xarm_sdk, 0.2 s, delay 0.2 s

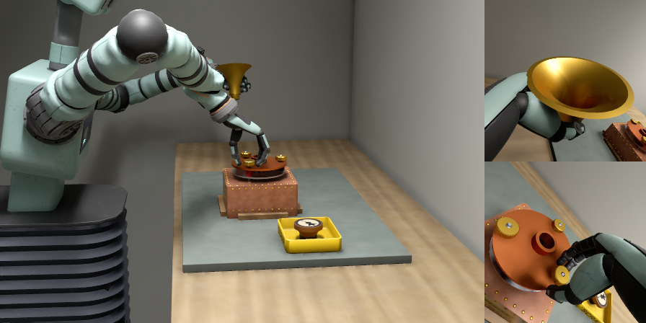R 491 -165 981, 0 0 -100, 100 -3 0, 30, tips 12 18 104, 20 61 106, 5 61 106. L 498 303 1079, 0 -95 -31, -100 0 0, 27, tips 14 -19 105, 21 -58 105, 5 -59 105. Base. Camera 349 -1661 1363, 8 97 -25, 100 -9 -1
right.set_servo_cartesian([490.7, -165.2, 980.6, -179.9, 0.2, 88.5])
right.set_gripper_position(320)
right.move_thumb(12.4, 18.0, 104.3)
right.move_index(20.3, 60.7, 105.6)
right.move_middle(5.4, 61.1, 105.5)
left.set_servo_cartesian([498.1, 303.2, 1078.5, -179.2, -72.1, -90.7])
left.set_gripper_position(288)
left.move_thumb(13.7, -18.7, 104.6)
left.move_index(20.6, -57.9, 105.2)
left.move_middle(5.1, -59.4, 105.2)
base.move(0.0, 0.0, 0.0)

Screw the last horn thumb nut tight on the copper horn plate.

right.set_servo_cartesian([491.8, -166.9, 980.8, -179.9, -0.2, 114.2])
right.set_gripper_position(201)
right.move_thumb(12.4, 23.0, 104.3)
right.move_index(20.3, 54.7, 105.6)
right.move_middle(5.4, 55.1, 105.5)
left.set_servo_cartesian([498.1, 302.8, 1078.8, -179.5, -71.9, -90.4])
left.set_gripper_position(130)
left.move_thumb(14.4, -31.7, 101.7)
left.move_index(19.8, -51.2, 103.5)
left.move_middle(5.5, -52.8, 103.4)
base.move(0.1, 0.0, 0.0)
